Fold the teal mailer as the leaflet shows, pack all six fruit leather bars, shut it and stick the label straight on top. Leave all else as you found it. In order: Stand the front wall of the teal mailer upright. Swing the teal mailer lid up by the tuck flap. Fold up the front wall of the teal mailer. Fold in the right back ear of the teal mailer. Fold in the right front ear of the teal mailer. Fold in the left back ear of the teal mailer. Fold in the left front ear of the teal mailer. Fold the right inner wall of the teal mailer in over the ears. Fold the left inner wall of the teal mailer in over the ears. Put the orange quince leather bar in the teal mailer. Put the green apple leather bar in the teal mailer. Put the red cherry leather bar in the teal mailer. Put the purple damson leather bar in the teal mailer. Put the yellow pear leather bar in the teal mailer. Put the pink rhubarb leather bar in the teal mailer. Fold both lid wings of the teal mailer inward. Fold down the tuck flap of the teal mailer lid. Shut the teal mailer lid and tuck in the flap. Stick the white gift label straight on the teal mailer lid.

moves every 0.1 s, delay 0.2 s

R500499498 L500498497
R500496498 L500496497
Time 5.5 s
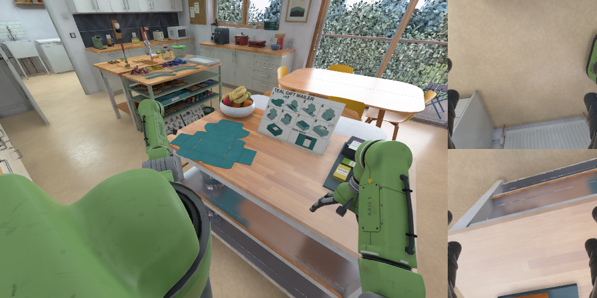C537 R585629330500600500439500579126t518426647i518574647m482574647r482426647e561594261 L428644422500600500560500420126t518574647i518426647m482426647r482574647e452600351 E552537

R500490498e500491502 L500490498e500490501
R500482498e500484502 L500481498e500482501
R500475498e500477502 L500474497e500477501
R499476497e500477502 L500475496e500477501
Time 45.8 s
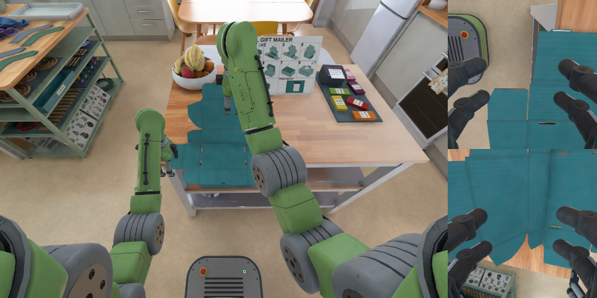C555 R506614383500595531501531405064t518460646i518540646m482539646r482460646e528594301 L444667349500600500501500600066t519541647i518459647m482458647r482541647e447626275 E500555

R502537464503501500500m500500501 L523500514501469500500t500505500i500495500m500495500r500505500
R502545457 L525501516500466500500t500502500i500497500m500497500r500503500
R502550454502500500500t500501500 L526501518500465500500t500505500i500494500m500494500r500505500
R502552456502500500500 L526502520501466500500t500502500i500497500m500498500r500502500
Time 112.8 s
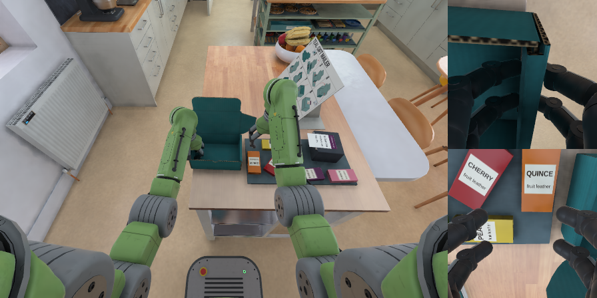C555 R539651364500600507400500500063t518461646i518540647m482540646r482460646e545617289 L465677368500599510400500501004t519514645i518493643m482492643r482512644e455623285 E500555

hold
hold
hold
R497500497501509499500t500497500i500503500m500503500r500497500 Lt500495498i500508496m500510495r500489495
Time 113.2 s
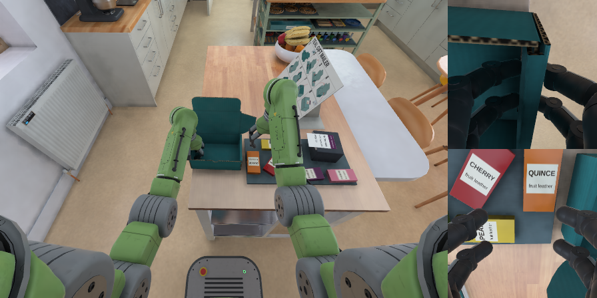C555 R539651364500600507400500500063t518461646i518540647m482540646r482460646e544617289 L465677367500599510400500501004t519514645i518493643m482492643r482512644e454623285 E500555

R496501496501517498500e497498495 Lt500499500i500501500m500502500r500498500e500501502
R496501495501520498500t500495500i500505500m500505500r500495500e496495494 Lt500501500i500499500m500499500r500501500e500502502
R496500496502520499500t500498500i500502500m500502500r500498500e497499497
R496502496501521499500t500495500i500505500m500505500r500495500e497504499 L500496499t500501499
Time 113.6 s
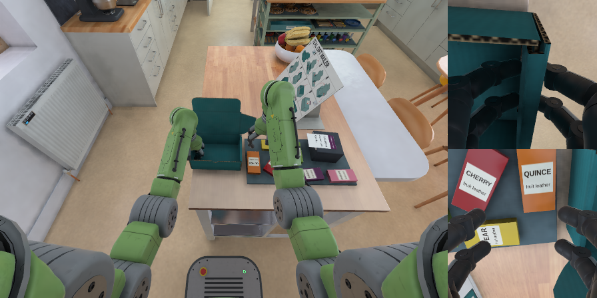C555 R538652364503600507401501517068t518458646i518542647m482542646r482458646e543618287 L465678367500599510400500501006t519515645i518492644m482491644r482513645e454624285 E500555

R496501496501521499500t500498500i500502500m500502500r500498500e496504501 L500488499t500499500
R496501496501520499500t500494500i500507500m500507500r500493500 L499473499t500504500i500496500m500496500r500504500
R496502496501520499500t500498500i500502500m500502500r500498500e497499498 L500459499i500491501m500493501r500505501e500493503
R496501496502520499500t500493500i500507500m500507500r500493500 L500451499t500511501i500484502m500484501r500512501
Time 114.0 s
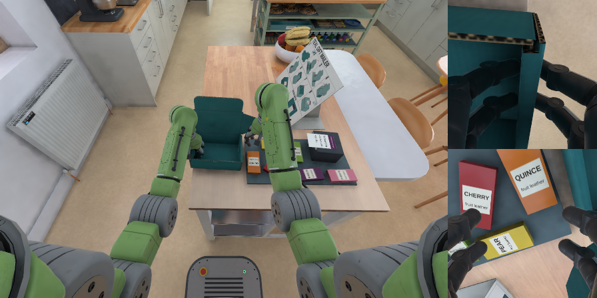C555 R536652362507599508411502546075t518454646i518546647m482546646r482454646e542618286 L465674367500599510400500501008t519516645i518491644m482490644r482514645e454624285 E500555

R495502495501520499500t500498500i500502500m500502500r500498500 L496451499500501500500t500505501i500491502m500491502r500505501
R496502496501520499500t500493500i500507500m500507500r500493500 L479461499501510498500t500508501i500489502m500489502r500509501
R496502497501520499500t500499500i500501500m500501500r500499500 L460475498502520496500t500503501i500494501m500495501r500505501
R495502497501520499500t500494500i500506500m500506500r500494500 L445484498503527495500i500495501
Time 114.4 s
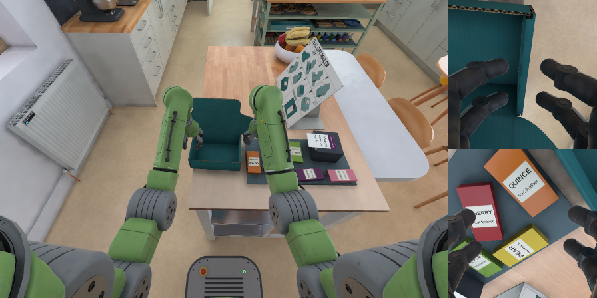C555 R534653361510599507429503571086t518449646i518551647m482551647r482449646e540618286 L464655368501599512400500503029t519524646i518479645m482477646r482522646e454618287 E500555

R495502496501520499500t500500501i500501500m500501500r500499500 L440489499503530494500t500499500i500499500m500499500r500501500
R496503496501520499500t500494500i500506500m500506500r500494500 L450492502504530495500m500501500
R496503496501520499500t500499500i500501500m500501500r500499500 L465494507505528498500t500498500i500502500m500502500r500498500
R497504497501519499500t500494500i500506500m500506500r500494500 L481495513506529500500t500497499i500505499m500505499r500495499e487489515
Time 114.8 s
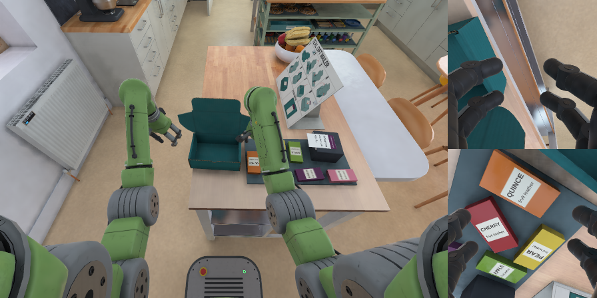C555 R533655360514599505454502589094t518445647i518555647m482555647r482445647e539620286 L441648368514598513410507542037t519527646i518474646m482473646r482527646e444616288 E500555

R498504497502519499500t500499500i500501500m500502500r500499500 L492495519506531501500t500499500i500501500m500501500r500499500
R498505496502519499500t500494500i500507500m500507500r500493500 L499496522507531501500t500498500i500502500m500503500r500498500
R498507496501518499500t500499500i500502500m500502500r500498500 L503497524508532501500t500494499i500508498m500509498r500492498
R498507497500515500500t500494500i500507500m500506500r500493500 L504497524509532502500t500497501i500502501m500502501r500497501
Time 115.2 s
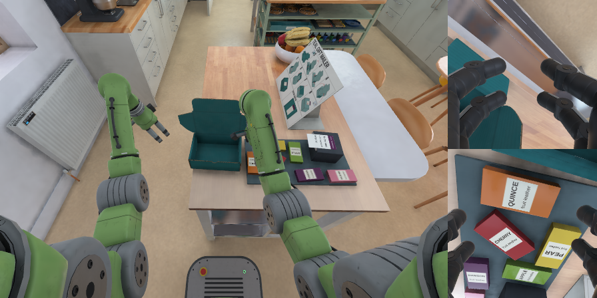C555 R531657359517599502482501598103t518440647i518559647m482559647r482441647e538621287 L434647375521597513437503578032t519524646i518477646m482476646r482524646e437612294 E500555

R498509498501512500500t500494500i500506500m500506500r500494500 L504497525509532502500t500497499i500506499m500505499r500494499
R499517497501507500500 L504498524508531502500t500500501i500499501m500499501r500501501
R500523498500503500500 L504497521508527502500t500497499i500504499m500505499r500496499
R501516498 L503498513505517501500t500492498i500511497m500511497r500489497
